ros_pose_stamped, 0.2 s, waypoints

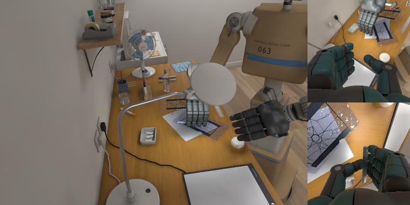R 528 -230 117, 41 20 -89, 63 65 43, 5, tips 0 7 167, 43 38 184, 14 38 184, -14 38 184, -43 38 184. L 607 48 254, 8 -80 -60, -94 14 -31, 30, tips 0 30 180, 43 -26 183, 14 -26 183, -14 -26 183, -43 -26 183. Camera 1360 292 882, -60 -59 -54, -64 76 -11
right_pose: {position: {x: 0.5278, y: -0.2297, z: 0.1169}, orientation: {x: 0.379, y: 0.895, z: 0.177, w: 0.151}}
right_gripper: {position: 0.0048}
right_thumb: {thumb_x: 0.0000, thumb_y: 0.0072, thumb_z: 0.1675}
right_index: {index_x: 0.0427, index_y: 0.0379, index_z: 0.1843}
right_middle: {middle_x: 0.0142, middle_y: 0.0379, middle_z: 0.1843}
right_ring: {ring_x: -0.0142, ring_y: 0.0379, ring_z: 0.1843}
right_little: {little_x: -0.0427, little_y: 0.0379, little_z: 0.1843}
left_pose: {position: {x: 0.6073, y: 0.0476, z: 0.2544}, orientation: {x: 0.530, y: -0.719, z: 0.387, w: 0.228}}
left_gripper: {position: 0.0301}
left_thumb: {thumb_x: 0.0000, thumb_y: 0.0296, thumb_z: 0.1802}
left_index: {index_x: 0.0427, index_y: -0.0262, index_z: 0.1832}
left_middle: {middle_x: 0.0142, middle_y: -0.0262, middle_z: 0.1832}
left_ring: {ring_x: -0.0142, ring_y: -0.0262, ring_z: 0.1832}
left_little: {little_x: -0.0427, little_y: -0.0262, little_z: 0.1832}

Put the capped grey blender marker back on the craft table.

right_pose: {position: {x: 0.5112, y: -0.2520, z: 0.0861}, orientation: {x: 0.519, y: 0.826, z: 0.167, w: 0.143}}
right_gripper: {position: 0.0000}
right_thumb: {thumb_x: 0.0000, thumb_y: 0.0105, thumb_z: 0.1656}
right_index: {index_x: 0.0427, index_y: 0.0334, index_z: 0.1834}
right_middle: {middle_x: 0.0142, middle_y: 0.0334, middle_z: 0.1834}
right_ring: {ring_x: -0.0142, ring_y: 0.0334, ring_z: 0.1834}
right_little: {little_x: -0.0427, little_y: 0.0334, little_z: 0.1834}
left_pose: {position: {x: 0.6074, y: 0.0478, z: 0.2543}, orientation: {x: 0.531, y: -0.719, z: 0.387, w: 0.228}}
left_thumb: {thumb_x: 0.0000, thumb_y: 0.0303, thumb_z: 0.1804}
left_index: {index_x: 0.0427, index_y: -0.0260, index_z: 0.1833}
left_middle: {middle_x: 0.0142, middle_y: -0.0261, middle_z: 0.1832}
left_ring: {ring_x: -0.0142, ring_y: -0.0269, ring_z: 0.1832}
left_little: {little_x: -0.0427, little_y: -0.0268, little_z: 0.1834}
